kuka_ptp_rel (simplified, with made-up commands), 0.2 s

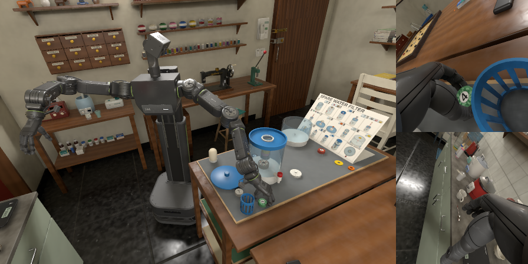R joints 124 58 -117 84 -89 60 -153, 611 -354 1133, 1 0 -100, 100 0 1, 81, tips 13 -10 103, 18 89 104, 3 90 105, -11 90 102, -24 88 86. L joints 57 54 -77 46 46 -53 79, 555 601 789, 0 0 -100, -37 -93 0, 38, tips 13 -13 105, 20 -62 106, 5 -63 106, -9 -34 56, -18 -33 50. Torso joints 723. Base. Camera 1208 427 1570, -85 -14 -52, -13 99 -7

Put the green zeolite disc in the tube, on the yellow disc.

L: GRIP(21.3)
L: SET_thumb({thumb_x 0.9, thumb_y -12.9, thumb_z -1.9})
L: SET_index({index_x 0.1, index_y 1.2, index_z -0.8})
L: SET_middle({middle_x 0.5, middle_y 6.6, middle_z -1.9})
L: SET_ring({ring_x 0.1, ring_y -0.7, ring_z -2.3})
L: SET_little({little_x 0.8, little_y 0.0, little_z -2.1})
